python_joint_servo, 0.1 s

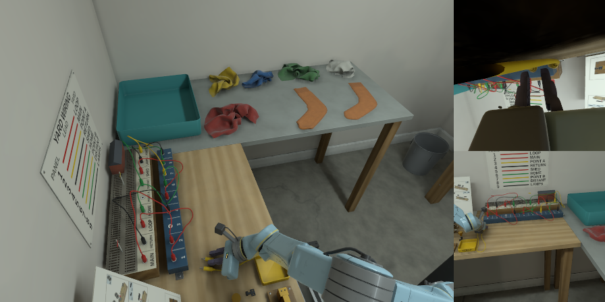R joints -1 47 -48 117 121 57 38, 586 -297 22, 78 -25 -57, 31 95 1, 17. Torso joints 453. Base. Camera 632 118 865, -15 -71 -69, -98 20 0
arm.servo_j([-0.017, 0.828, -0.833, 2.045, 2.115, 0.998, 0.663])
arm.gripper.move(0.017)
torso.move(0.453)
base.move(0.000, 0.000, 0.000)

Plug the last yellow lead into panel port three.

arm.servo_j([-0.012, 0.849, -0.827, 2.033, 2.128, 1.005, 0.660])
